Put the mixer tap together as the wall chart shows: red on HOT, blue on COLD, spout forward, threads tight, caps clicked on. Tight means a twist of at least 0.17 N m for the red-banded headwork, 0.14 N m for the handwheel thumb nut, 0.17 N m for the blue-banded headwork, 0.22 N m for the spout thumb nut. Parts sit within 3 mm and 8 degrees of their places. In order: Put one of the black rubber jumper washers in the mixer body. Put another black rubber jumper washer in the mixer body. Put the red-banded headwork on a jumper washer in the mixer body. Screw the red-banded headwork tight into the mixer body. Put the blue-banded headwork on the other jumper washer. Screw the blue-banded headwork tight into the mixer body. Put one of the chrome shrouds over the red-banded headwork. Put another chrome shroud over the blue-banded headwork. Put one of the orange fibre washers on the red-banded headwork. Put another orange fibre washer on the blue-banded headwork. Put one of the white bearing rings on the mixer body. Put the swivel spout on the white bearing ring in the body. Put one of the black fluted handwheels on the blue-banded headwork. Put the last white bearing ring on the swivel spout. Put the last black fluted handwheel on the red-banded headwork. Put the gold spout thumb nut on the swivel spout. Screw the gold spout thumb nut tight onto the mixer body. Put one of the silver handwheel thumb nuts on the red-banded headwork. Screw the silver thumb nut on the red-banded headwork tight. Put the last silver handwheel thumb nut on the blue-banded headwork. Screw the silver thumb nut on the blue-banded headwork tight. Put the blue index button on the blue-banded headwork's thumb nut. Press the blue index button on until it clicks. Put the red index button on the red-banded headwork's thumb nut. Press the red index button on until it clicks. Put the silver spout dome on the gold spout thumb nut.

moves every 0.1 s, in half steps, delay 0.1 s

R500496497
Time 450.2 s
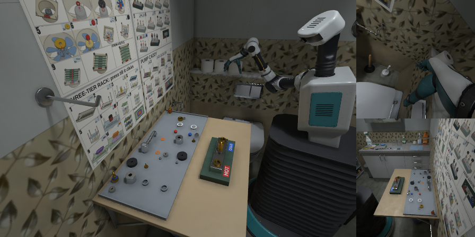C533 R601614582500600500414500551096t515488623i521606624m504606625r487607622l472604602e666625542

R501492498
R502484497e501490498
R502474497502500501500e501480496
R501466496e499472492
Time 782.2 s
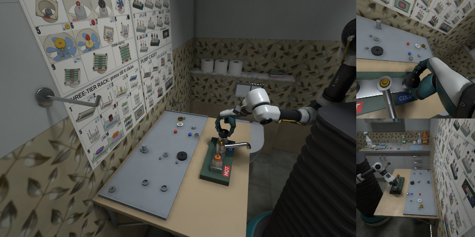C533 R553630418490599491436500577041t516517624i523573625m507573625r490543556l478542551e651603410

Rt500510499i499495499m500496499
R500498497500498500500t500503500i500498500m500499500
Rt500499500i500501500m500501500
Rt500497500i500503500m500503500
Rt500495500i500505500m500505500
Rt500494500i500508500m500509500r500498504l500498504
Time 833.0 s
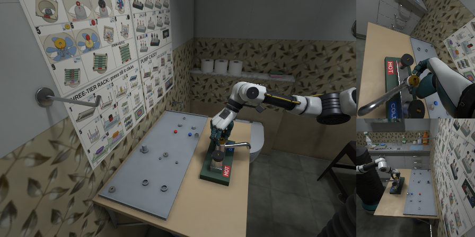C533 R546627399500600501422501438035t515522624i523572625m507572625r490540565l479540559e638586390

R501494498498398499500
R501494496498404499500
R502494494498438499500
hold
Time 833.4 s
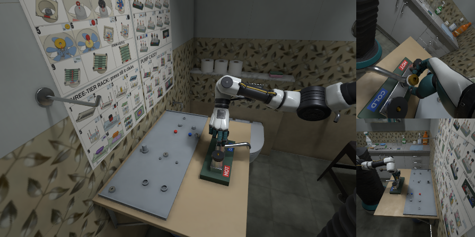C533 R545627399499600500483500401035t515522624i523572625m507572625r490540565l479540559e615577385

hold
hold
R504496498500500500500
hold
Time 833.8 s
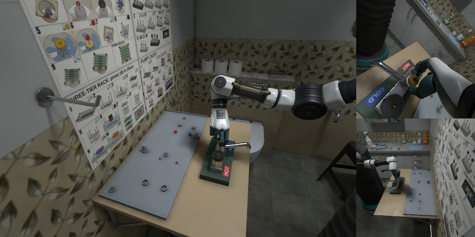C533 R546627399500600500493500400035t515522624i523572625m507572625r490540565l479540559e612575384

Rt500505500i500496500m500496500
R502496497500502500500
R502494497500510500500m500496500
R502496497500520500500t500499500i500496500m500496500
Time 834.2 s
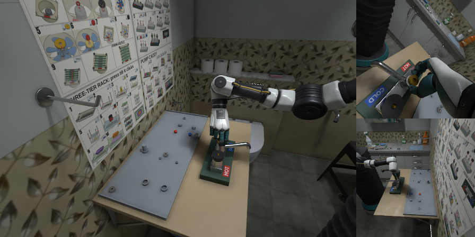C533 R546627399500600500492500400030t515524625i523569625m506568625r490540565l479540559e612575384

R502496497500538500500
R502496497500560500500i500496500m500497500
R503496500500580500500t500506499i500499500m500499499
R503498500500592500500t501515497i499496499m499495498r500500498l500500498
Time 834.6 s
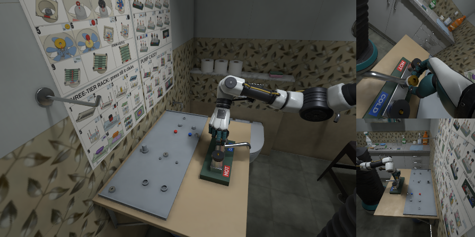C533 R545627398500600500458500409029t515523625i524566625m507566625r490540565l479540559e622580388

R503498500500598500500t502522494i499493497m499492496r500500497
R502498497499598502500t503521494i499491497m499490496l501500497
R501496496500600503500t504520494i499490497m500489496r500500497
R501496496502600501500r500500497l501501498
